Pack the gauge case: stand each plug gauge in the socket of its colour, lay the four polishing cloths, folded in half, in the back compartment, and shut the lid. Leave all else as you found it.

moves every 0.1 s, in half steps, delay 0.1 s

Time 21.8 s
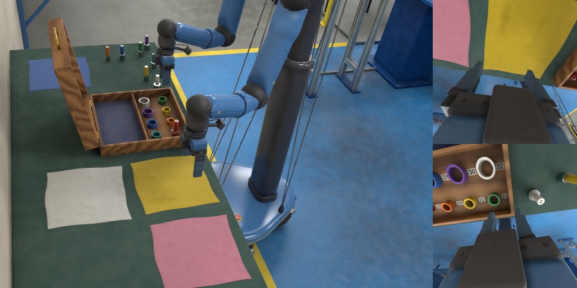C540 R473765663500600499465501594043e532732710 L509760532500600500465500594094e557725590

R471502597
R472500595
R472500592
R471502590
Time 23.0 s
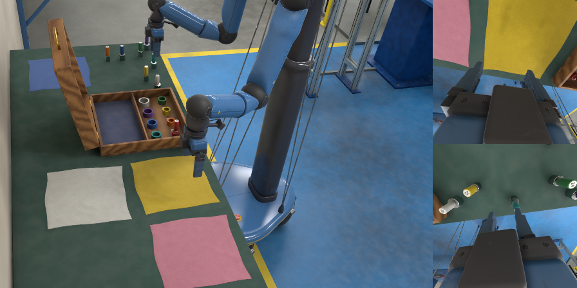C540 R458766719500600499465501594043e535732718 L509760532500600500465500594094e557726590

R490522529
R496516514
R500504504
hold
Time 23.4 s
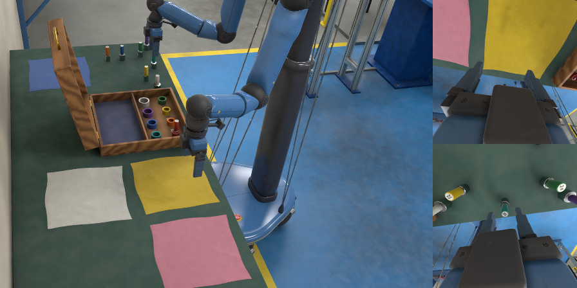C540 R456770725500600500465500594046e533732719 L509760532500600500465500594094e557726590

hold
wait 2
R500514500500500500497
R500528500500500500496
R500536500
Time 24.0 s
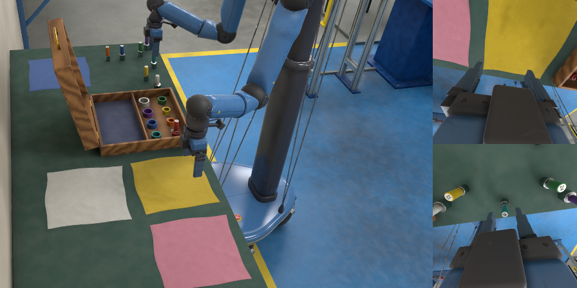C540 R456771725500600500465500594046e534732719 L509760532500600500465500594094e557725590

R500540500
R500538500
R500530500
R503518499
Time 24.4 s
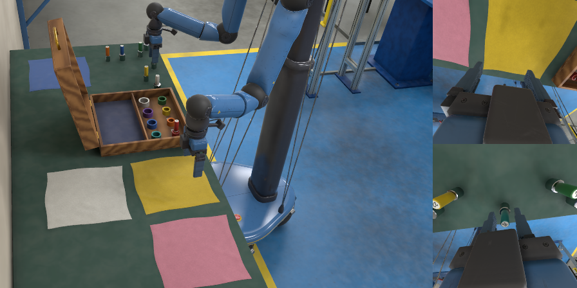C540 R456779725500600500465500594042e535732719 L509760532500600500465500594094e557726590

hold
R500500500
R500498500500500500496
hold
hold
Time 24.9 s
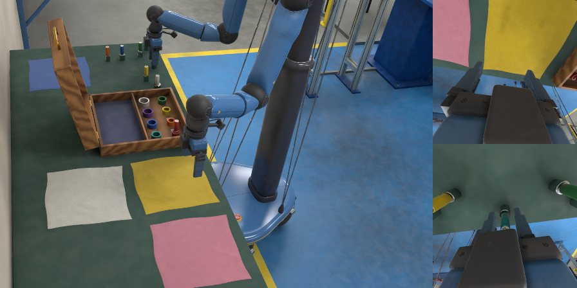C540 R456782724500600500465500594042e536732719 L509760532500600500465500594094e557726590

R500500500500500500496
hold
R500500500500500500496
hold
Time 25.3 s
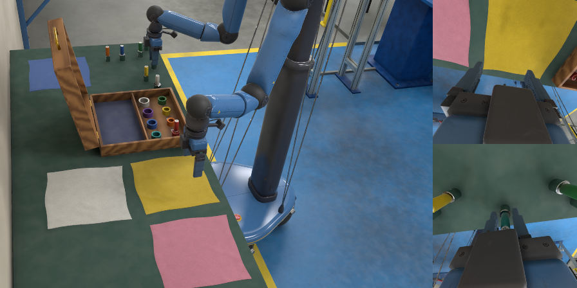C540 R456782724500600500465500594033e536732719 L509760532500600500465500594094e557726590

R500498500500500500496
hold
R500500500500500500496
hold
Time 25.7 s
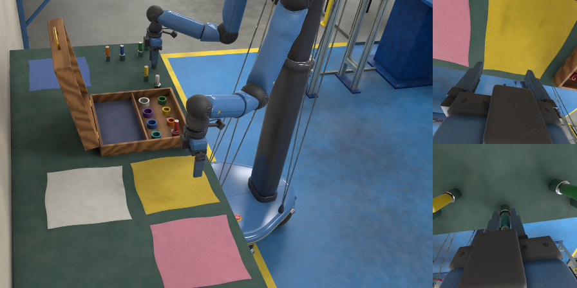C540 R456782724500600500465500594025e536732719 L509760532500600500465500594094e557726590

R500500500500500500496
hold
R500500500500500500496
hold
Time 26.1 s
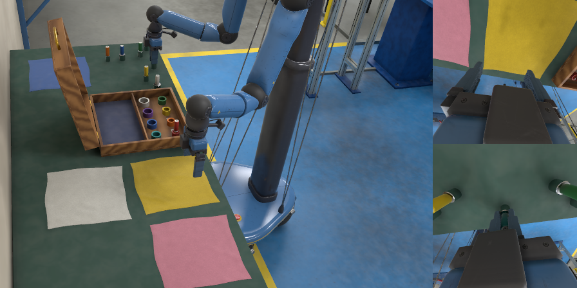C540 R456782724500600500465500594017e536732719 L509760532500600500465500594094e557726590

R502500501500500500496
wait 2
R500478500
R500458500
R498446499
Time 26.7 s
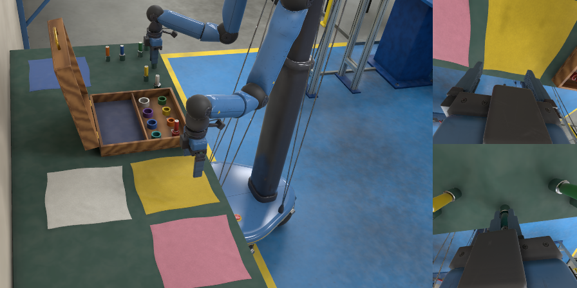C540 R456780724500600500465500594017e536732719 L509760532500600500465500594094e557726590

R496442495
R483446481
R469458466
R458476452
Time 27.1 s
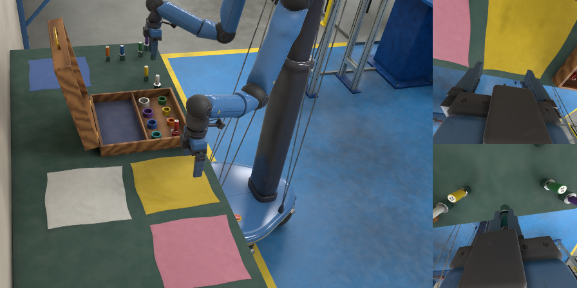C540 R455768723500600500465500594017e531732719 L509760532500600500465500594094e557726590

R449492445
R445498440
R445498435
R452498428
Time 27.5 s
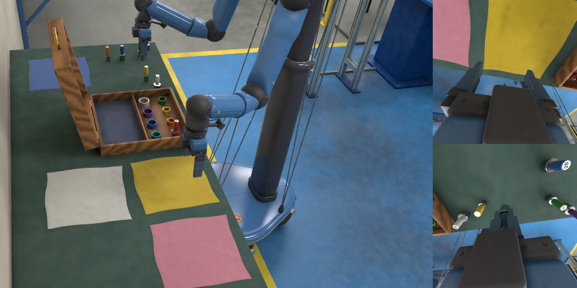C540 R444765711500600500465500594017e520730717 L509760532500600500465500594094e557726590

R462498422
R489498415
R517500411
R533500408
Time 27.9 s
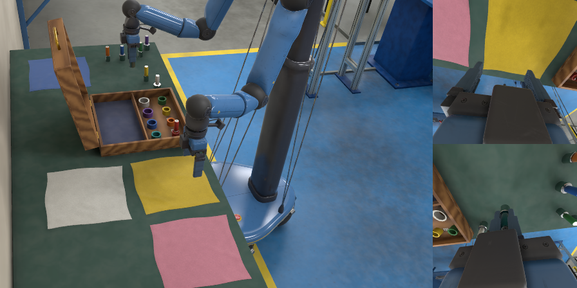C540 R436766694500600500465500594017e511727711 L508760532500600500465500594094e557726590

R538498407
R538498407
R538498407
R537500406
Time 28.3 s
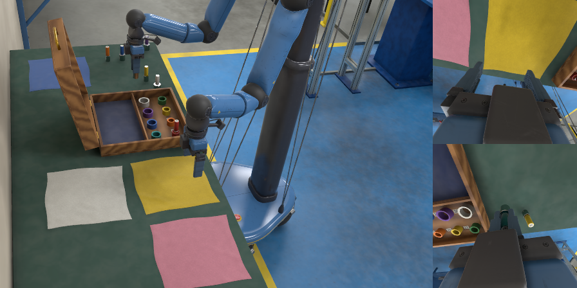C540 R443766673500600500465499594017e514727705 L509760532500600500465500594094e557726590

R536500407
R538498407
R538498407
R537500408
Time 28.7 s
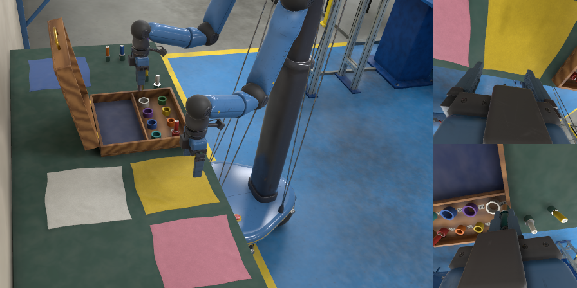C540 R451766652500600500465500594017e514726698 L509760532500600500465500594094e557726590

R535498409
R534498414
R533498415
R532498417
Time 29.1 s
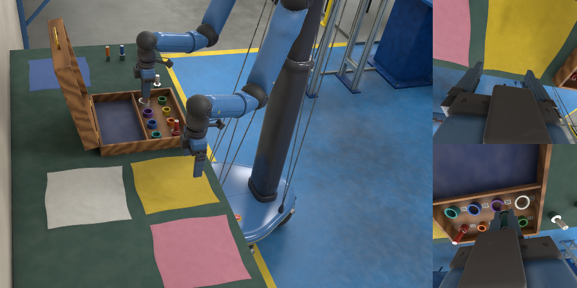C540 R459766632500600500465500594017e513723688 L509760532500600500465500594094e557726590

R533498420
R531500423
R531498428
R529498431
